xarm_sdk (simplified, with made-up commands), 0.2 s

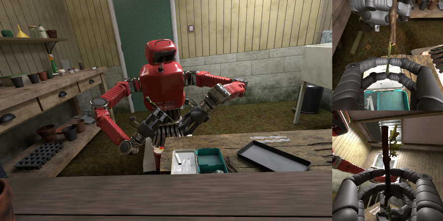R 660 -13 312, -28 75 61, 95 10 31, 6, tips 18 -12 129, 18 10 130, -18 11 130, -18 -10 130. L 686 61 211, -15 -71 -68, -98 20 0, 0, tips 18 9 130, 18 -7 130, -18 -9 131, -18 9 130. Camera 1389 -2 594, -93 0 -37, 5 99 -11
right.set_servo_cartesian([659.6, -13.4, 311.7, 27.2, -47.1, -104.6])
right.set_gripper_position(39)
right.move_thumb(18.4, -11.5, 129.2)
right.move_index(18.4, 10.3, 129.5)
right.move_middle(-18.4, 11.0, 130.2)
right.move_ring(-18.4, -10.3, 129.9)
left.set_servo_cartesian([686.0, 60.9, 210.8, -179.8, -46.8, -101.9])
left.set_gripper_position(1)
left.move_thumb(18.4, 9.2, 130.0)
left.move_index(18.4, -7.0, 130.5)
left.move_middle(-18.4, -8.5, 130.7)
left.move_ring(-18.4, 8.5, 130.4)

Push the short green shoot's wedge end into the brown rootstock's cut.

right.set_gripper_position(0)
right.move_thumb(18.4, -7.3, 126.9)
right.move_index(18.4, 2.5, 124.8)
right.move_middle(-18.4, 3.5, 126.3)
right.move_ring(-18.4, -3.0, 126.1)
left.set_servo_cartesian([684.5, 55.1, 217.1, -179.8, -46.7, -101.9])
left.move_thumb(18.4, 7.4, 128.6)
left.move_index(18.4, -3.7, 128.6)
left.move_middle(-18.4, -2.7, 127.1)
left.move_ring(-18.4, 3.4, 127.3)
